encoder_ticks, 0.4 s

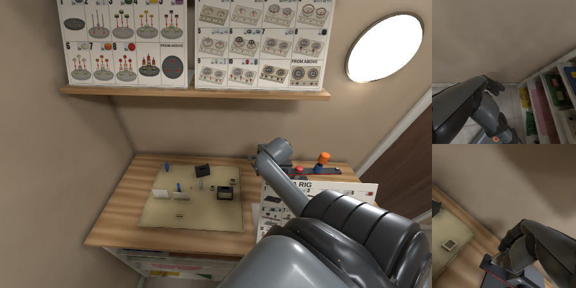R joints -27 26 18 126 6 -73 37, 364 -533 1096, 0 -10 -99, 73 -68 7, 9, tips 17 33 123, 24 57 123, 6 61 125, -14 43 57. L joints -28 6 9 74 61 -34 19, 245 303 725, 26 -76 -60, -49 -64 59, 96, tips 17 13 122, 29 -106 123, 6 -107 125, -18 -107 121. Torso joints 894. Base. Head -40 42. Camera 114 -54 1655, 57 -48 -67, -64 -77 0
1737,2342,2254,3480,2113,1218,2468,9,17,33,123,24,57,123,6,61,125,-14,43,57,1733,2121,2153,2889,2743,1656,2269,96,17,13,122,29,-106,123,6,-107,125,-18,-107,121,894,0,0,2048,1594,2525

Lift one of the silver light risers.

1739,2316,2240,3479,2059,1219,2508,0,17,42,121,25,56,124,6,53,122,-14,43,57,1732,2121,2153,2890,2742,1656,2270,96,17,13,122,29,-106,123,6,-107,125,-18,-107,121,894,0,0,2048,1594,2525
